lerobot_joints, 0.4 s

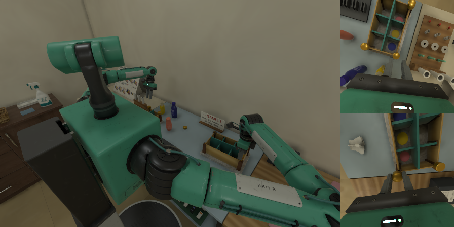R joints 75 63 -80 115 -97 89 -44, 515 -319 136, 0 1 -100, 100 10 0, 29. L joints 91 63 -94 85 99 -103 28, 560 469 184, -31 -3 -95, -9 100 0, 24. Torso joints 660. Base. Camera -91 -458 772, 57 60 -56, 70 -71 -6
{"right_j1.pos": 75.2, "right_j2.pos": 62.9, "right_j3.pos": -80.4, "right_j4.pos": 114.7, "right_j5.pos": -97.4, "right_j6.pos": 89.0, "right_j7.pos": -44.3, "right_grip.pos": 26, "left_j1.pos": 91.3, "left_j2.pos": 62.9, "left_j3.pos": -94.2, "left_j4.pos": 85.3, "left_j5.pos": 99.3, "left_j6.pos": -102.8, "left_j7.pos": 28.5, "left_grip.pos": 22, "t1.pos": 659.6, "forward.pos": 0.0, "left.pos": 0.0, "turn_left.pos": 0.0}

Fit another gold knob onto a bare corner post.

{"right_j1.pos": 74.7, "right_j2.pos": 62.9, "right_j3.pos": -81.0, "right_j4.pos": 113.3, "right_j5.pos": -98.2, "right_j6.pos": 87.9, "right_j7.pos": -45.6, "right_grip.pos": 17, "left_j1.pos": 91.4, "left_j2.pos": 62.9, "left_j3.pos": -94.2, "left_j4.pos": 85.4, "left_j5.pos": 99.3, "left_j6.pos": -102.8, "left_j7.pos": 28.5, "left_grip.pos": 22, "t1.pos": 659.3, "forward.pos": 0.0, "left.pos": 0.0, "turn_left.pos": 0.0}
